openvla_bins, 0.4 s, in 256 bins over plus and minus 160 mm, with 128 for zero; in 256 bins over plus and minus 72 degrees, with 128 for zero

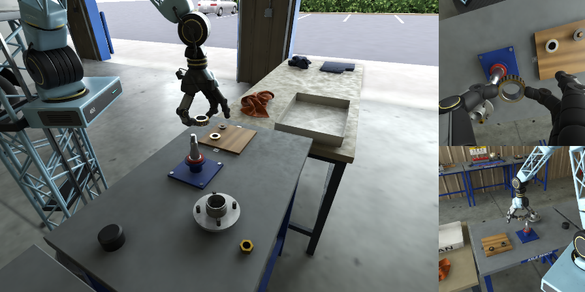R -61 -89 777, 2 83 55, 71 -40 58, 46, tips 0 -36 159, 30 95 176, 0 33 161, -30 95 176. Camera 545, -2 -83 -55

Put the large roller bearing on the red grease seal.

109 149 110 128 127 127 51 128 128 128 128 128 128 128 128 128 128 128 128
